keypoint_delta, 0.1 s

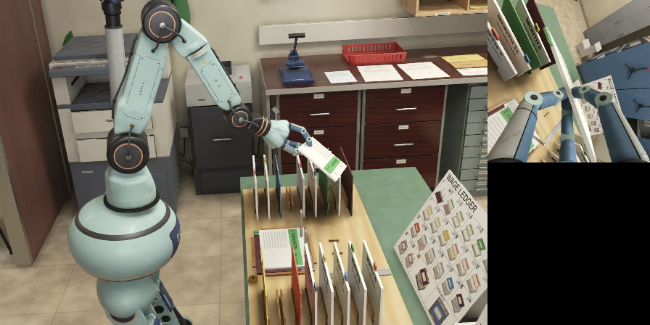R 151 747 1632, 81 54 21, 48 -42 -77, 1, tips 0 -8 145, 9 7 146, -6 0 145. Base. Camera 1058, -2 44 90, 100 5 0

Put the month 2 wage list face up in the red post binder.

R494536465503485528521462502t500519488i473482478m526489480 B500500500
